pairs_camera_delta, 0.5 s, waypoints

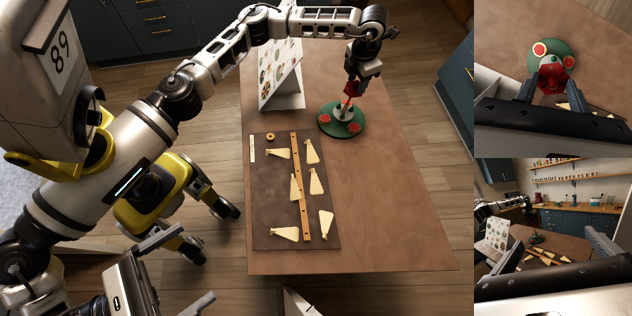R -74 162 360, 84 -51 20, 52 64 -56, 110. L 378 -235 726, 28 40 87, 22 86 -46, 50. Base. Camera 793, -14 -44 -89

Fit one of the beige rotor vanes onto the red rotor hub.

R: position x=+0 y=+0 z=+0 | L: position x=-6 y=-11 z=-24 rotation rx=+0.4 ry=+0.2 rz=-0.1 grip=-1 | base forward=+0 left=+0 turn_left=+0.0
